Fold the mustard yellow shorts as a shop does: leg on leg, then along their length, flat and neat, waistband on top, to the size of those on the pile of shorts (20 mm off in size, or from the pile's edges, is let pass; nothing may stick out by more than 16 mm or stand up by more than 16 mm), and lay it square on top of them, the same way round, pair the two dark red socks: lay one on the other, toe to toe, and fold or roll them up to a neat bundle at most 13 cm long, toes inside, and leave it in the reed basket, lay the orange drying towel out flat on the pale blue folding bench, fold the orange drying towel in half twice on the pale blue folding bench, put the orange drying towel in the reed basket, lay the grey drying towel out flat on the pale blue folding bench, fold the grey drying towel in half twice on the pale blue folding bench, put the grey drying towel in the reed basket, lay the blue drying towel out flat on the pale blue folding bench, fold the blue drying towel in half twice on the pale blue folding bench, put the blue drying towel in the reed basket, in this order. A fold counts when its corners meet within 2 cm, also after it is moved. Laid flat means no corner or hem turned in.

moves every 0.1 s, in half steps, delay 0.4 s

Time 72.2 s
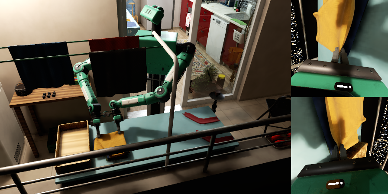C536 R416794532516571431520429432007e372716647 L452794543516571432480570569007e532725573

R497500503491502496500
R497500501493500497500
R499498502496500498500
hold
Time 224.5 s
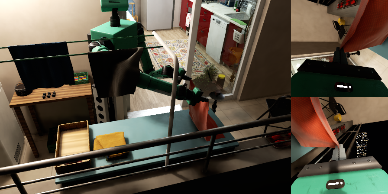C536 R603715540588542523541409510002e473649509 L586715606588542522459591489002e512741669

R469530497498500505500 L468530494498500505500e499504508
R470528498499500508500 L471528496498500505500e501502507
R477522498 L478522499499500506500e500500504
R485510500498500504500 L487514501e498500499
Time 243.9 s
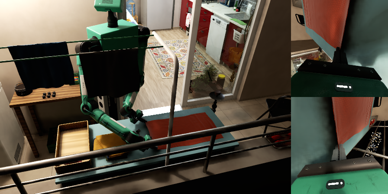C536 R522803515578562514558422522002e403740554 L503803585572567518435574484002e485751666

hold
L501496503500498500500
hold
hold
hold
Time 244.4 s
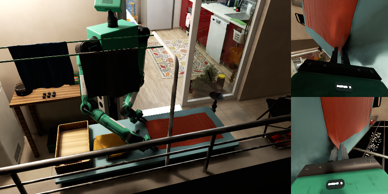C536 R521802514577562515558422522012e403740554 L503803586572567519435574484012e484751666

hold
R493498501 L493498501499500502500
R487498499498502504504 L486498498498502504504e507500494
R479496497497502507500 L476498496497502507500e507500494
R474496499496502509506 L474496495495500511504e506500496
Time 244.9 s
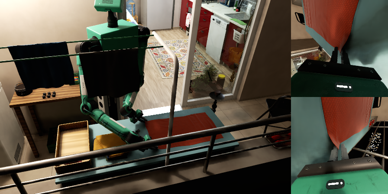C536 R521802514577562515558422522012e403740554 L503802586572567519435574484012e484751665

R478492501495502517500 L484490497495500517500e506502505
R486486502491502525500 L496486500494500524503e509502515
R491478500489502526500 L501480503493500525500
R494474504490504522505 L501474503494500524500
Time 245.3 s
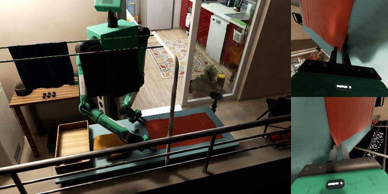C536 R518802514575565513561424523019e400740553 L499802585569570518432571483018e485751665

R494470504491504520500 L499472502496500520500
R494470504492502518500 L499472502495500515504
R498470505493502516500 L501472503495500515500
R500472504494502515500 L501474503495500515500
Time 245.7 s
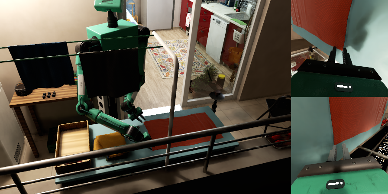C536 R515799513564577507573437526024e397738549 L498799584556582514421558480021e486751668

R500478504495500511500 L501478503497500512500
R498486504497500507500 L499486502499500506500
R498492504
hold
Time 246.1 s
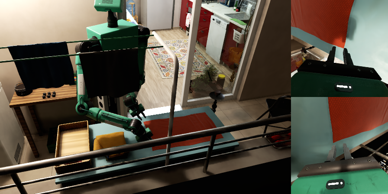C536 R514792514552586500582450527024e398735546 L498792584543589511413545478025e486752671

L501498503
hold
hold
hold
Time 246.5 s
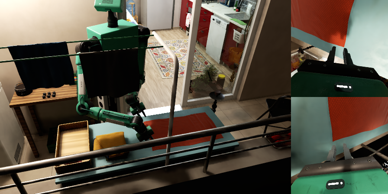C536 R514790514549587499584453528024e399735545 L498790584541591510412542478025e486752671

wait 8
R503504503500500509503 L505504504497500507500
R507510503501502518500 L508510506495500515500
R515516506499502526500 L512516508495500522500
R515522506499502532500 L515520506492498527500
R513520506500502535500 L514522508491498529500
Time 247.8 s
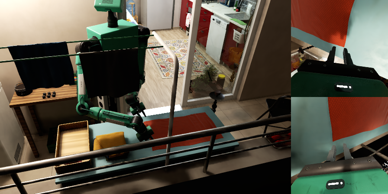C536 R514791514548588499584454528026e399735545 L498790584540591510412542478025e486752671

R509518504500502535500 L510520507491500529503
R507516503499504537500 L506518505491500529500
R505516502500504535500 L505520504492500527500
R504522502500502524500 L503526503494500519500
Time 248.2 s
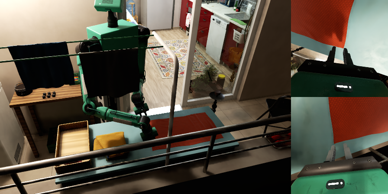C536 R517795515529596500592472527027e410733543 L501795585523597506406524476025e487752674

R499530502501500512500 L501532503498500510500
R497526501500500504500 L499526502
R497516501 L499516502
R499506502 L499506502
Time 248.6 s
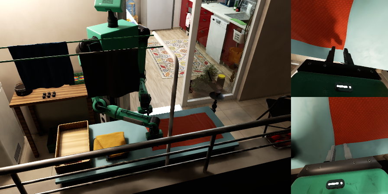C536 R518799516504600500597497525027e427728543 L502799586503600500403503475028e488753678

hold
hold
hold
hold
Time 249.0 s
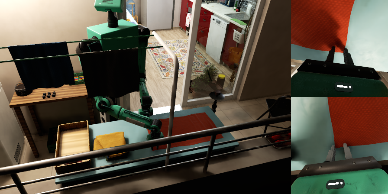C536 R518805515500600500597500525027e432727545 L502805586500600500403500475028e488753678

hold
R497498501 L498500499
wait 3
R499500502
L499500502
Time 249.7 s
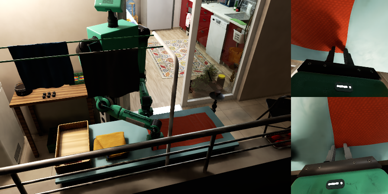C536 R518805515500600500597500525027e432727545 L502805586500600500403500475028e488753678

R499502502 L499502502
R499504502 L499504502
R499504502 L499504502
R499502502 L499502502
R499502502 L499502502500500500497
R499502502 L499504502
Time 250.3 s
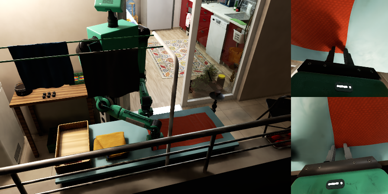C536 R518805515500600500597500525027e432727545 L502805586500600500403500475028e488753678

R499502502
hold
hold
hold
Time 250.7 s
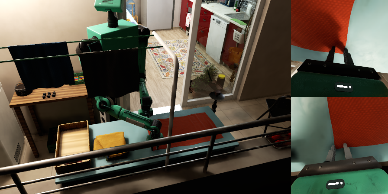C536 R518806515500600500597500525027e433727545 L502806585500600500403500475026e488753678

L501504503500500500503
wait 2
L499504502500500500497
hold
R499502502500500500493 L498502504500500500493
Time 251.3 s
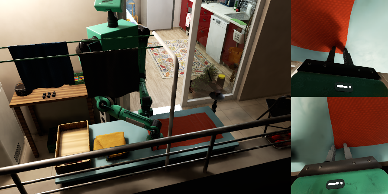C536 R518806515500600500597500525027e433727545 L502806585500600500403500475028e488753678

hold
hold
R497502501
R497502501500500500492 L501504503500500500493
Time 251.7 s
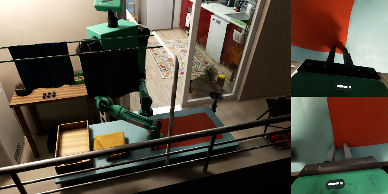C536 R518806515500600500597500525027e433727545 L502806585500600500403500475026e488753678

hold
hold
R497504501
R497504501499500502496 L499502502500500500495
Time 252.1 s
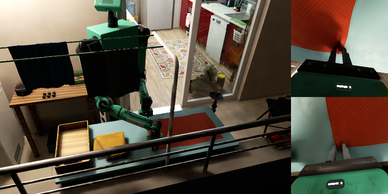C536 R518806515500600500597500525012e433727545 L502806585500600500403500475013e488753678

hold
R497502501500500500495 L499504502500500500495
hold
hold
L499502502
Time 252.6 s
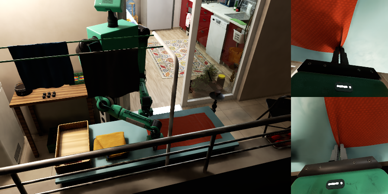C536 R518806515500600500597500525006e433727545 L502806585500600500403500475006e488753678

R497504501
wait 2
R495494502498500499500 L497494503
R491484500496500498500 L493484501501500498500
R489472500495500496500 L489474500502500496500
R487464501496500494500 L487466499501500494500
R487460501496500494500 L487462499501500494500
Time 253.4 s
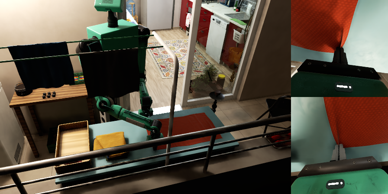C536 R518806515500600500597500525002e433727545 L502806585500600500403500475002e488753678

R488462501495500496500 L488464497502500496500
R493472501495500496500 L490474498
R496484500 L494484499501500498500
R497492501
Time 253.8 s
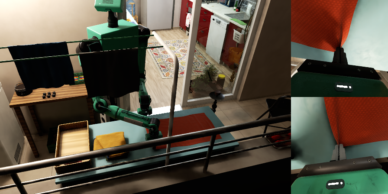C536 R516801515503600497597498525002e426728543 L500801585503600500403503475002e487753678

hold
hold
hold
hold
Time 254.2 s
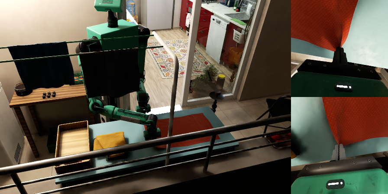C536 R515795515506600494597495525002e421729542 L498795584505600501403505475002e486752676

R499496502 L499498502
Re501506498 L499496502e502508496
Re500514496 Le502516495
Re501518494 Le501524492
R499496502e499522493 Le500528491
Re500528491 Le500532489
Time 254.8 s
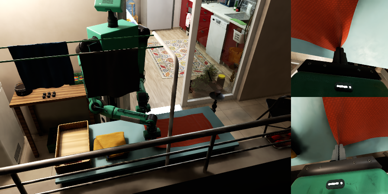C536 R514795515506600494597495525002e421729541 L498795584505600501403505475002e486753676

Re500530491 Le501536487
Re500530489 Le501538487
Re502530490 Le502538486
Re501530492 Le502536486
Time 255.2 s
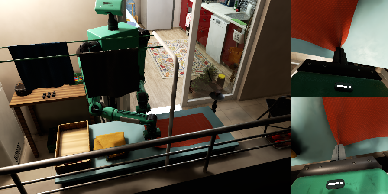C536 R514795515506600494597495525002e420733540 L498795584505600501403505475002e486757675

R501498503e501526492 Le502532486
Re503522493 Le501528487
Re502518495 L501500503e502522490
R498500504 L501502503e501514492
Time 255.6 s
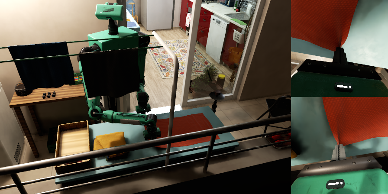C536 R514795515506600494597495525002e419740538 L498795585505600501403505475002e486765673

Le501506494
hold
hold
Le512500499
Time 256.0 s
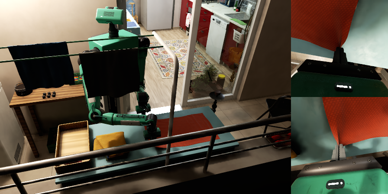C536 R514795515506600495597495525002e419745536 L498795584505600501403505475002e486772671

L499500502e546502501
Le577502499
Le590498499
Le594492496
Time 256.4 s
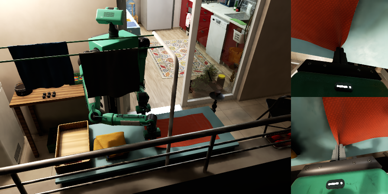C536 R514795515506600495597495525002e419746536 L498795584505600501403505475002e486773671

Le591488492
Le588484489
L499498502e587478486
Le586472484
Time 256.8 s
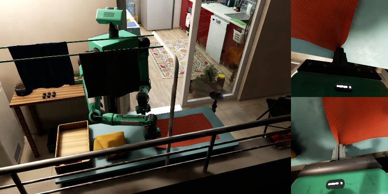C536 R514795515506600495597495525002e419746536 L498795584505600501403506475002e500773671

Le583468480
Le582464477
Le579460474
Le574456472
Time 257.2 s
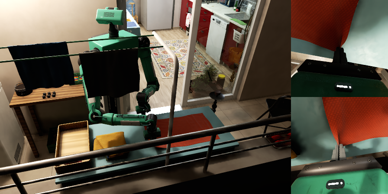C536 R514795515506600495597495525002e419746536 L498795584505600501403505475002e519769669

L499498502500500500500e573450469
Le567446466
L500498500e565442463
Le561440461
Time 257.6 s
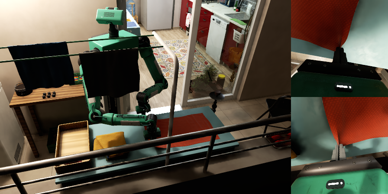C536 R514795515506600495597495525002e419746536 L498795585505600501403505475002e537762664

Le555438459
Le549434458
Le544430456
Le541426452
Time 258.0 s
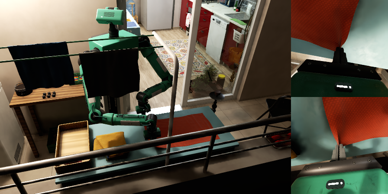C536 R514795515506600495597495525002e419746536 L498795584505600501403506475002e552750657

Le535426452
Le526424450
R497496501 L497496501e519428452
R492488499498500499500 L494488499e508454466
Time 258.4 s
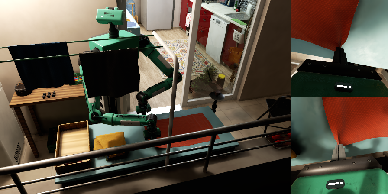C536 R514795515506600495597495525002e419746536 L498795584505600501403506475002e563735648

R484476497496498498500 L484478497e498482479
R476466496494498499500 L474468495e491492481
R470462493492500499500 L470462493e489492475
R470460493493500497500 L468460492
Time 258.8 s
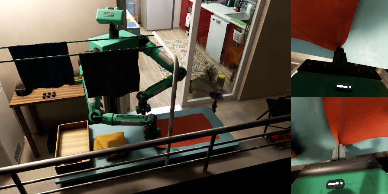C536 R514795515506600494597495525002e419746536 L498795584505600501403506475002e569719637

R468462492495500498500 L466460492
R466462492494500499500 L465462491
R466462494493500501500 L464464493499500502500
R463462495492500503500 L464464493498500504500
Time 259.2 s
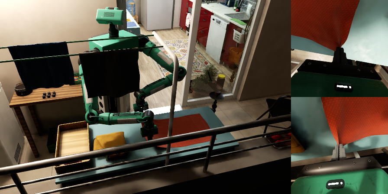C536 R509788513508599489597495526002e414745534 L493788583505600501403505475002e567716632

R463464495492502503500 L462464492498500504500
R462466492492502503500 L462466492498500505500
R462468492494500504500 L464468493
R472476494495500502500 L474478495498500504500
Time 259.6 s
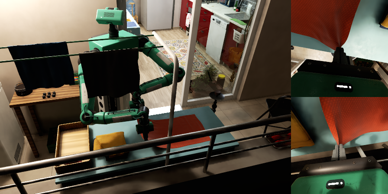C536 R502779511508598484596496526002e407743531 L485780581504600501403504475002e564715626

R483486499 L484486497
R493494501 L493494501
hold
hold
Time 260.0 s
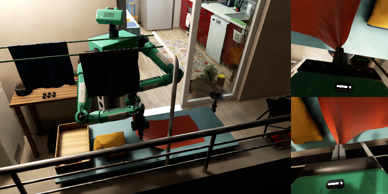C536 R494773509506598479597499525002e400741528 L477773579501600500403501476002e560714621

L499498502
hold
hold
hold
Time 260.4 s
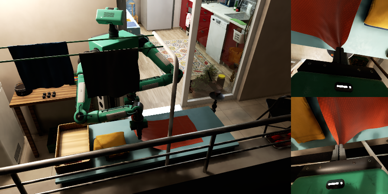C536 R492772509506597478597500525002e398740528 L476772578500600500403500475002e559714620

hold
B502505500
B506513499
B511524499
B516533499
B520541499
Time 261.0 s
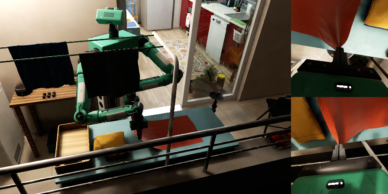C536 R492772509506597478597500525002e398740528 L476772578500600500403500475002e559714619

B523548498
B525554498
B526557498
B527560498
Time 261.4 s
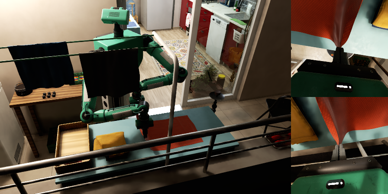C536 R504772512506597478597500525002e408740531 L488772582500600500403500476002e569714622

B528559498
B527557498
B525553498
B522547498
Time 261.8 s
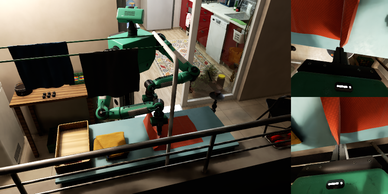C536 R529772518506597478597500524002e432740537 L513772588500600500403500476002e593714628

B519541499
B515532499
B511524499
B506514500
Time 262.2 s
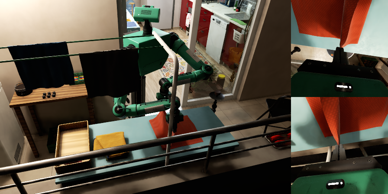C536 R555772525505597478597500524002e458740545 L539772595500600500403500477002e620714634

hold
hold
R496498500
hold
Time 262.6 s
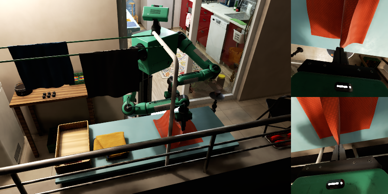C536 R568772529505597478597500523002e473740549 L553772599500600500403500477002e635714638

hold
hold
hold
hold
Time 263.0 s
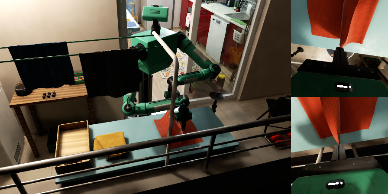C536 R568772529506597478597500523002e475740550 L552772599500600500403500477002e637714638

hold
R509504504499500502500 L507504503499500502500
R520510504499500506500 L515510505498500505500
R528516506500502509500 L525518507499500508500
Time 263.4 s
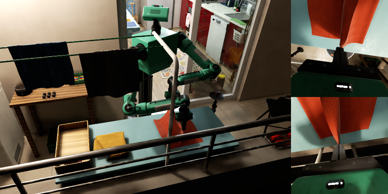C536 R568772529505597478597500523002e475740550 L553772599500600500403500477002e637714639

R534518506500502511500 L530522507498498510500
R534520506500502511500 L530524507497498512500
R534522506498502510500 L529524509497500512500
R532524508499502513500 L529524509497500512500
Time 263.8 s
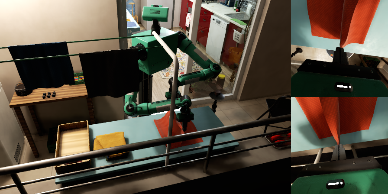C536 R571773529503598478597503523002e478740550 L555773599498600499403497477002e638715641

R532524508499502513500 L527524508497498512500
R532522506499502513500 L528526506497498512500
R531524505501502513500 L530526507496500514500
R531526505501502513500 L530528507496500514500
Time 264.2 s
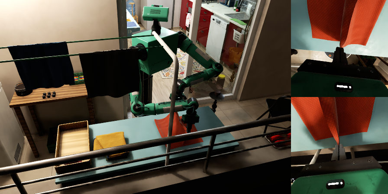C536 R579779530494597478597511522002e488741551 L562779600489599497403489477002e645717650

R530528507502502514500 L527530508497500512500
R528528506503502512500 L527530508497500512500
R526528505503502512500 L525528507496500514500
R524530504504502515500 L525530507496500514500
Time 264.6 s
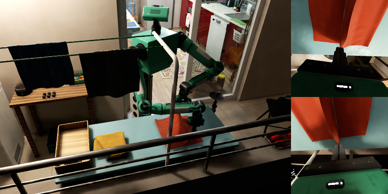C536 R586785531483596479596521520002e500740553 L568785601479598495405479476002e650720661

R526528505504502515500 L525530507496500514500
R526530505505500513500 L525532507497500512500e509504535
R526528505504500511500 L527530508498500510500e507502529
R526530505504502511500 L525530509496500509500e505506528
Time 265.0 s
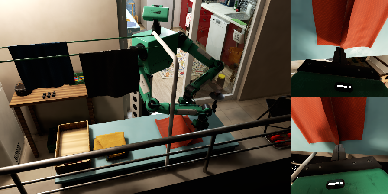C536 R593793532471594483593532520002e516737558 L575793602469595492408468477002e654723674

R526528505504500511500 L523530508496498509500
R520520504504500506500 L517522505
R510510502503500503500 L511512505500500504500
L503504503
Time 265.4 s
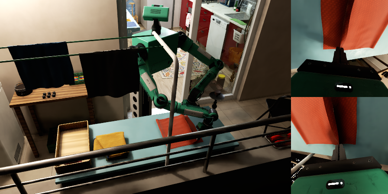C536 R598799533462592486589540520002e527733562 L581799603461592491411460478002e656723679

R497498501
hold
hold
L497500501
